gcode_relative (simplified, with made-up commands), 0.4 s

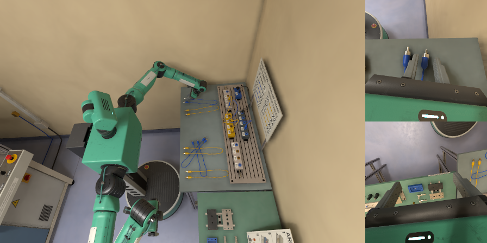R 298 -385 373, 0 0 -100, 0 100 0, 110. L 422 616 30, -65 15 -75, 22 97 1, 32. Base. Camera 527 -484 1298, -10 55 -83, 99 0 -12

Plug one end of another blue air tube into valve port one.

T2 G91 G1 X-0.7 Y-0.1 Z-12.2
